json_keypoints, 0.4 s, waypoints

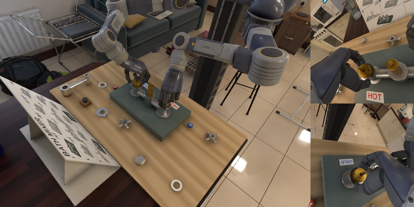R 469 -86 131, -2 1 -100, -77 64 2, 45, tips 15 16 124, 24 77 125, 6 77 125, -10 40 66, -21 39 60. L 466 85 129, 1 1 -100, -91 -42 -1, 45, tips 15 -17 124, 24 -77 125, 6 -77 125, -10 -40 66, -21 -39 60. Base. Camera 938 414 713, -53 -43 -73, -68 72 7
{"right": {"points": [471.2, -87.2, 250.6, 494.1, -106.6, 129.9, 443.9, -64.8, 131.4], "thumb": [15.0, 16.2, 124.3], "index": [24.0, 76.5, 125.1], "middle": [6.0, 76.5, 125.1], "ring": [-9.8, 40.0, 66.2], "little": [-21.4, 38.7, 59.8]}, "left": {"points": [464.1, 84.4, 249.4, 436.4, 71.4, 128.9, 495.1, 98.7, 129.9], "thumb": [15.5, -16.9, 124.1], "index": [23.6, -76.5, 125.1], "middle": [6.1, -76.6, 125.0], "ring": [-10.0, -39.9, 65.8], "little": [-21.4, -39.5, 59.6]}, "base": [0.0, 0.0, 0.000]}

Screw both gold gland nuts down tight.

{"right": {"points": [471.5, -87.4, 249.6, 493.3, -105.9, 129.0, 445.5, -65.9, 130.3], "thumb": [15.0, 19.2, 124.3], "index": [24.0, 74.1, 125.1], "middle": [6.0, 73.5, 125.1], "ring": [-9.9, 40.0, 65.6], "little": [-21.2, 38.7, 59.8]}, "left": {"points": [464.2, 85.3, 248.9, 437.3, 72.7, 128.5, 494.3, 99.2, 129.4], "thumb": [15.4, -19.4, 124.1], "index": [23.6, -74.6, 125.1], "middle": [6.0, -74.5, 124.9], "ring": [-9.9, -39.9, 65.2], "little": [-21.2, -39.5, 59.7]}, "base": [0.1, 0.0, 0.000]}
